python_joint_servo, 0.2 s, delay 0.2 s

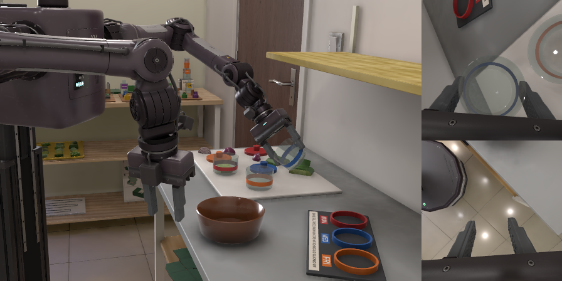R joints 108 68 -109 113 -76 12 55, 439 -272 134, 2 18 -98, 99 -17 -1, 46. L joints 103 69 -123 103 -25 -7 14, 605 288 106, 63 -27 -73, -71 17 -68, 78. Torso joints 703. Base. Camera 732 -1066 490, -25 94 -25, 96 26 2
right.servo_j([1.879, 1.181, -1.901, 1.965, -1.333, 0.202, 0.960])
right.gripper.move(0.046)
left.servo_j([1.789, 1.203, -2.144, 1.796, -0.443, -0.117, 0.238])
left.gripper.move(0.078)
torso.move(0.703)
base.move(0.000, 0.000, 0.000)

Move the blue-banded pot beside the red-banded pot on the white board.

right.servo_j([1.883, 1.181, -1.899, 1.965, -1.338, 0.205, 0.961])
left.servo_j([1.856, 1.317, -2.130, 2.012, -0.578, -0.324, -0.434])
left.gripper.move(0.076)
torso.move(0.701)
